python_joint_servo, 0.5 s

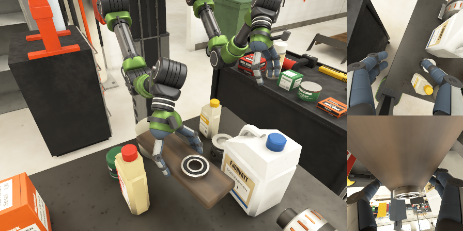R joints 4 45 81 -28 -88 -103, 801 -291 1124, 49 16 -86, -22 97 6, 93, tips 0 -53 145, 12 57 147, -12 57 146. L joints -10 49 99 28 -104 127, 715 78 1243, 42 7 -90, 29 -95 6, 74, tips 0 46 145, 12 -44 147, -12 -45 146. Torso joints 645. Camera 1165 -509 1601, -70 37 -61, 48 88 -1
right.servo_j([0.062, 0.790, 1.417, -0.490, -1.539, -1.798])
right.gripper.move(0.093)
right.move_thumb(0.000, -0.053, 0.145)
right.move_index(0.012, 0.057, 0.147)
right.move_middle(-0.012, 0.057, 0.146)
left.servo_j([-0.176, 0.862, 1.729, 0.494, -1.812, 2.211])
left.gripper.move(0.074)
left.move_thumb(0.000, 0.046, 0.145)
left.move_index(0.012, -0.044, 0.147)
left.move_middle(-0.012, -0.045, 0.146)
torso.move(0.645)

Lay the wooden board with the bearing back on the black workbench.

right.servo_j([0.025, 1.023, 0.775, -0.654, -1.307, -1.382])
right.gripper.move(0.079)
right.move_thumb(0.000, -0.016, 0.140)
right.move_index(0.012, 0.033, 0.147)
right.move_middle(-0.012, 0.021, 0.144)
left.servo_j([-0.172, 0.860, 1.732, 0.495, -1.812, 2.207])
left.move_thumb(0.000, 0.047, 0.145)
left.move_index(0.012, -0.045, 0.147)
